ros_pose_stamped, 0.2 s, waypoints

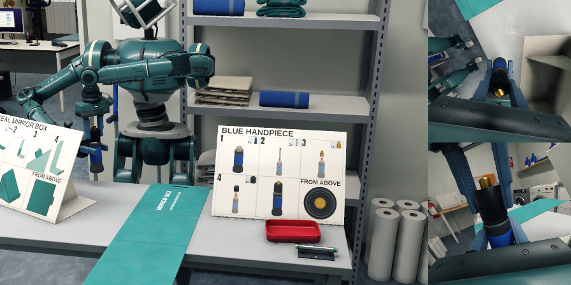R 433 -83 147, 43 90 1, 90 -43 -1, 42. L 424 -102 202, -1 -1 -100, 80 -60 0, 39. Base. Camera 2028 553 745, -94 -13 -32, -14 99 1
right_pose: {position: {x: 0.4330, y: -0.0825, z: 0.1472}, orientation: {x: -0.597, y: -0.375, z: -0.599, w: 0.381}}
right_gripper: {position: 0.0416}
left_pose: {position: {x: 0.4237, y: -0.1020, z: 0.2021}, orientation: {x: 0.896, y: 0.445, z: -0.005, w: 0.000}}
left_gripper: {position: 0.0385}
base: {forward: 0.0000, left: 0.0000, turn_left: 0.000}

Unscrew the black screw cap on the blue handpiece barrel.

right_pose: {position: {x: 0.4328, y: -0.0827, z: 0.1481}, orientation: {x: -0.596, y: -0.378, z: -0.599, w: 0.379}}
right_gripper: {position: 0.0317}
left_pose: {position: {x: 0.4225, y: -0.1015, z: 0.2021}, orientation: {x: 0.624, y: 0.782, z: -0.001, w: -0.002}}
left_gripper: {position: 0.0004}
base: {forward: 0.0001, left: 0.0002, turn_left: 0.000}
